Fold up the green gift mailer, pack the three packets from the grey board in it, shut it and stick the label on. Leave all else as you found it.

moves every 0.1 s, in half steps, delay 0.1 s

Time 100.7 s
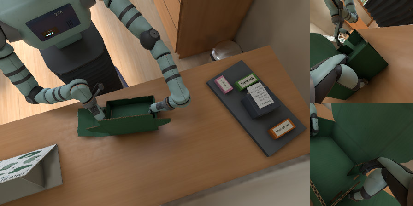C570 R434731319520598502537495407054t512506604i518573605m504573606e347717345 L490740329488599497597512521005t509470604i518454605m503453604e487679394

R496460501499496498500e503486480
R489428500499492498500e505478466
R478416497497482499500e493478464
R465420498493470498500e474480465
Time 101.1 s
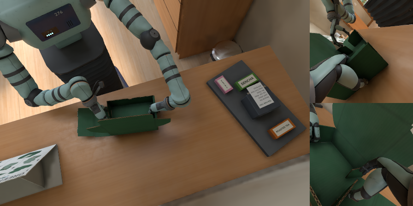C570 R435723319521598503540494408054t512506604i517573605m504573606e348714340 L490740329488599497597512521005t509470604i518454605m503453604e487679394

R449434500489458498500i501500500e440478458 Lt504486496i499511496m501506497
R435450498488448496500e411474454
R430464496488442496500e393472463
R428472496486440497500e389470475
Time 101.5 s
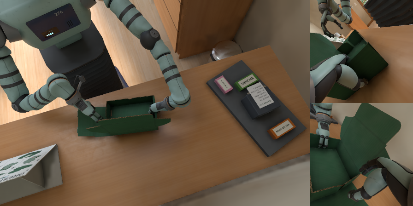C570 R425709318522597502565486425054t512506604i518573605m504573606e336709331 L490740329488599497597512521005t509470604i518455605m504453604e487679394

R425486498486440497500e385472493
R422500497488440496500e384474508
R420506497487440494500e393474516
R420510497485440495500e403472521
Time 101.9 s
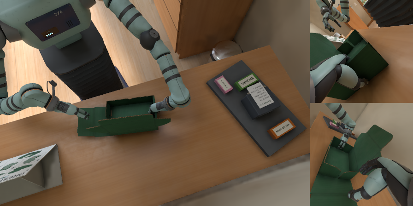C570 R409706317524597502590478463054t513506604i518573605m504573606e312703328 L490740329488599497597512521005t509471604i519455605m504453604e486679394

R422512497486442497500e421470523 Lt505485495m500506497
R428508496488446496500e439472520
R456504497494468496500
R487500498499490498500
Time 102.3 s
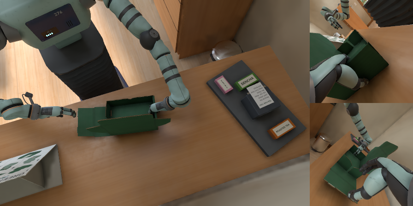C570 R392709316527596503596473507054t512506604i518573605m504573606e293697333 L490740329488599497597512521005t510471604i519455605m504453604e486679394

R498498501500498500500
R501498502
hold
hold
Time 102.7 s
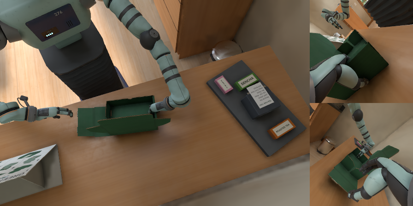C570 R390709316528596504595472512054t512506604i518573605m504573606e292696334 L490740329488599497597512521005t510471604i519455605m504453604e487679394

hold
R501500502
hold
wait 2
R485516499t500495500i500505500m500505500
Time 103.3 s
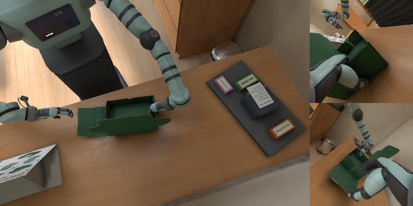C570 R391709316528596504595472512054t512506604i518573605m504573606e292697334 L490740329488599497597512521005t510471604i519455605m504453604e486679394

R471536498t500490500i500510500m500510500
R464542496
R466542495
R471546496
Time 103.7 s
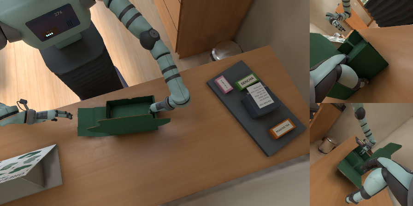C570 R385717315528596504595472512072t512497604i518582605m504582606e288698339 L490740329488599497597512521005t510471604i519455605m504453604e486679394

R478550497
R490552502
R501552502e515530524
R503548501e518530521
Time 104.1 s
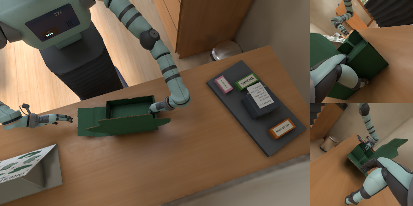C570 R381729314528596504595472512074t512496604i518582605m504583606e286702346 L490740329488599497597512521005t510471604i519455605m504453604e486679394

R505538502
R512522504
R518506504
R520498503
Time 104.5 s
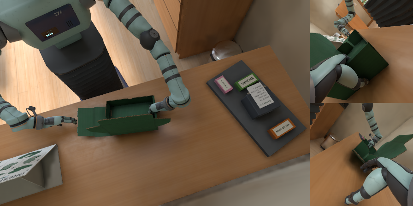C570 R383736314528596504595472512074t512496604i518582605m504583606e289707349 L490740329488599497597512521005t510471604i519455605m504453604e486679394

R518494504499500498500 Lt505485495i498511495
R517486505500500494500
R518478504500500489500
R522468503500500489500
